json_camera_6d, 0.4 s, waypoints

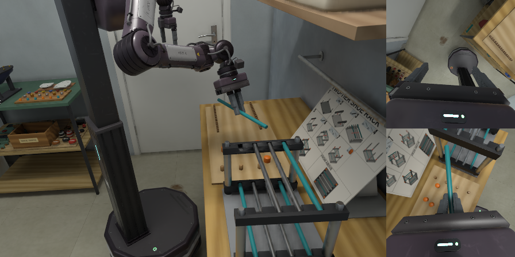R 159 -61 932, 30 95 6, -87 30 -39, 11. L -125 -457 1427, 8 87 49, 56 37 -74, 110. Base. Camera 634, -8 -87 -49
{"right": {"position": [0.159, -0.061, 0.932], "rotation": [0.390, -0.060, -0.919, -0.871, 0.301, -0.389], "gripper": 0.011}, "left": {"position": [-0.125, -0.457, 1.427], "rotation": [0.825, -0.333, 0.457, 0.560, 0.371, -0.741], "gripper": 0.110}, "base": [0.000, 0.000, 0.000]}

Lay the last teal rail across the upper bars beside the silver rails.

{"right": {"position": [0.147, 0.000, 0.799], "rotation": [0.092, 0.001, -0.996, -0.985, 0.147, -0.091], "gripper": 0.007}, "left": {"position": [-0.125, -0.457, 1.427], "rotation": [0.825, -0.333, 0.457, 0.560, 0.371, -0.741], "gripper": 0.110}, "base": [0.000, 0.000, 0.000]}
